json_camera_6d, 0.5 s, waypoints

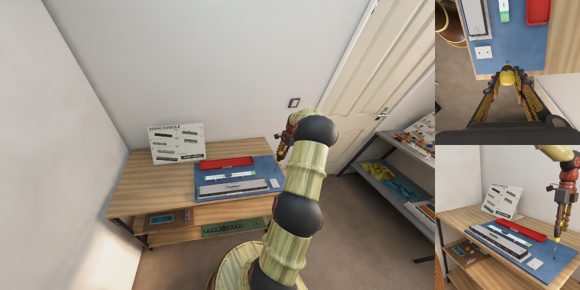R 433 69 982, 0 75 66, -10 -66 74, 30. Camera 901, 0 -74 -67
{"arm": {"position": [0.433, 0.069, 0.982], "rotation": [-0.995, 0.066, -0.071, -0.097, -0.661, 0.744], "gripper": 0.030}}

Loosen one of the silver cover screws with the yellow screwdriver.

{"arm": {"position": [0.413, 0.058, 0.942], "rotation": [-0.987, -0.118, 0.110, 0.161, -0.661, 0.733], "gripper": 0.000}}
